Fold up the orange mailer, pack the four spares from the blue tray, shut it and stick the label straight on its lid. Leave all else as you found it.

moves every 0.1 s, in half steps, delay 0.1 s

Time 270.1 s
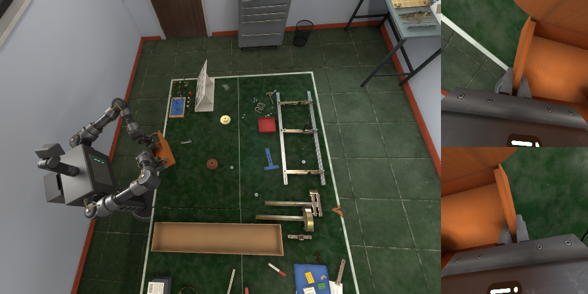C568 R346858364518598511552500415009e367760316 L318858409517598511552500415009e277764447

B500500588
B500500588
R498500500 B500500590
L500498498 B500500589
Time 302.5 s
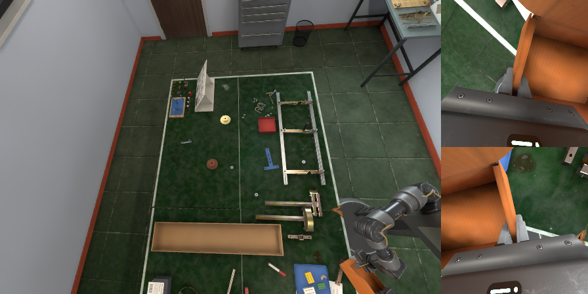C568 R670858199481598491459500591009e655760253 L692858151482598491459501591009e724764110

B506499423
B505499428
L502498500 B505499433
B505499438
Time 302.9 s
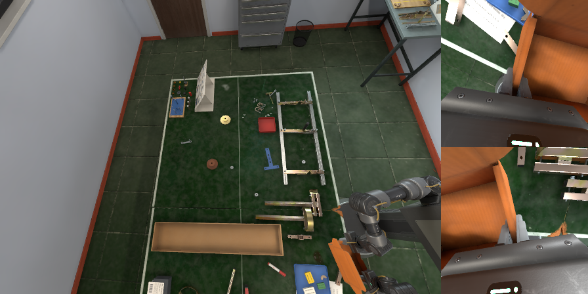C568 R663858224480598495480500598009e659760279 L674858173480598495480501598009e696764125

B505499443
B504499450
R500500498 L500500498 B503499457
B502499464
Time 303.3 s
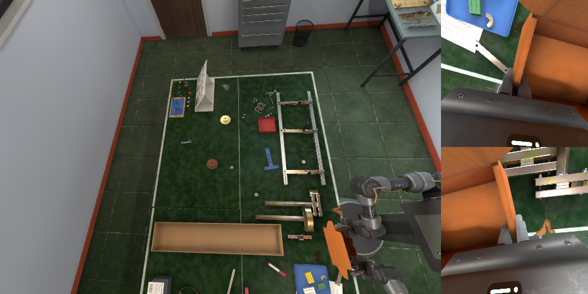C568 R661858243479598499495500600009e665760297 L663858190480598498495501600009e679764139

B502499472
B501499480
B501500487
R500500498 L502500498
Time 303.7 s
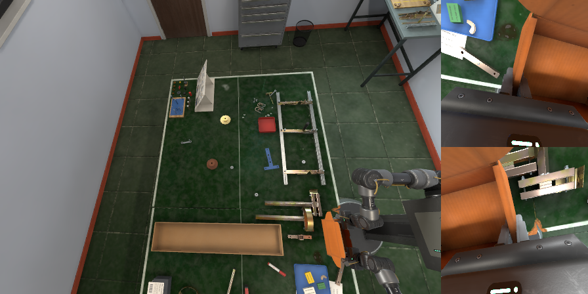C568 R661858252479598500503500600009e669760304 L659858199480598500503501600009e672764145

L502498498
hold
hold
hold
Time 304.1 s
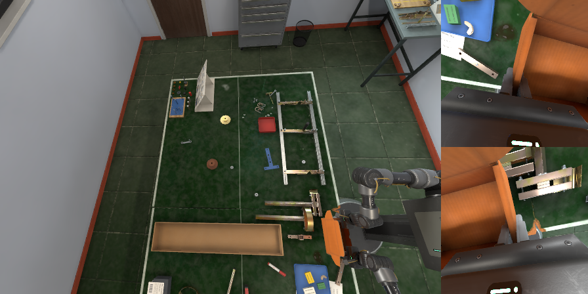C568 R661858252479598500503500600009e669760304 L659858199480598500503501600009e672764145

R504504502500500500500 L506504502
R530528501 L530526501
R554554500500498500500 L558552500502498500500
R562574500 L564572500
